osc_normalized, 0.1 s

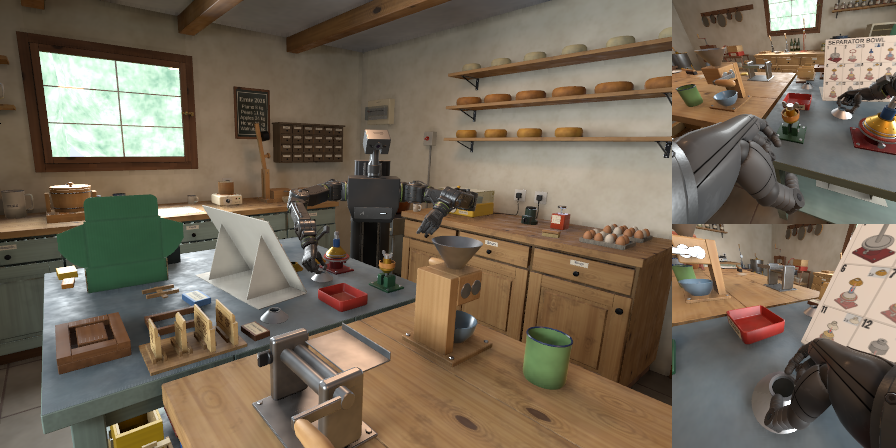R 747 -210 31, 18 55 -81, 95 -31 0, 19, tips 14 17 91, 14 60 92, 5 37 55, -8 34 49, -18 33 44. L 621 146 162, -15 -57 -81, -97 26 0, 25, tips 13 -13 90, 14 -66 91, 5 -37 62, -8 -34 55, -18 -33 50. Base. Camera 2095 -114 491, -98 -4 -20, -4 100 2

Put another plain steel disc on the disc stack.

[-0.011, 0.004, 0.089, -0.003, 0.003, 0.043, 0.90, -0.003, -0.006, 0.003, -0.003, 0.007, 0.004, 0.000, -0.002, 0.007, 0.000, 0.000, 0.000, 0.000, 0.000, 0.000, -0.004, -0.002, -0.001, 0.000, 0.000, 0.000, 0.37, 0.000, 0.000, 0.000, 0.000, 0.000, 0.000, 0.000, 0.000, 0.000, 0.000, 0.000, 0.000, 0.000, 0.000, 0.000, 0.000, 0.000, 0.000]
